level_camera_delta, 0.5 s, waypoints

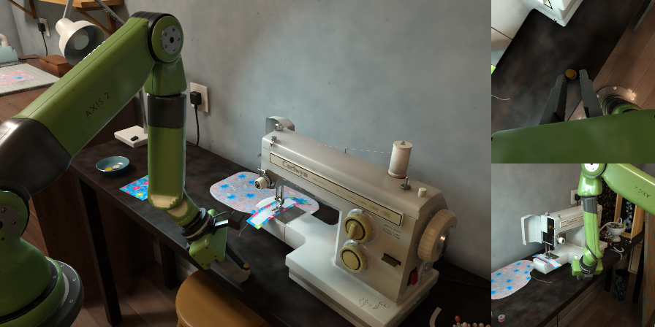R -4 572 609, 59 81 -1, -1 0 -100, 23. Camera 577, 0 46 89, 100 0 0

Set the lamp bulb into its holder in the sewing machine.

R500500500500500500489
